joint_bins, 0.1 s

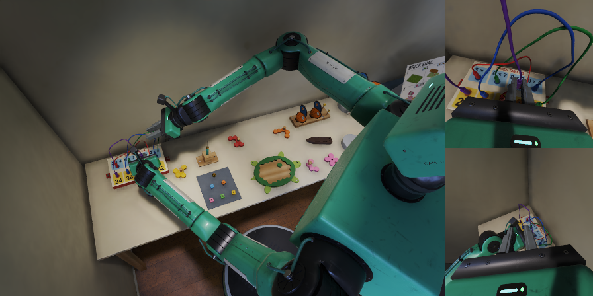R joints 86 19 -104 90 43 -34 -125, 709 83 331, 58 55 -61, 69 -72 0, 22. L joints 28 -8 3 62 23 -44 139, 794 103 100, 71 -38 -59, -47 -88 0, 10. Torso joints 787. Base. Camera 217 380 1108, 28 -45 -85, -79 -61 6

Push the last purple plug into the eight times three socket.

128 128 128 129 127 127 129 51 128 128 128 128 128 128 128 0 128 128 128 128
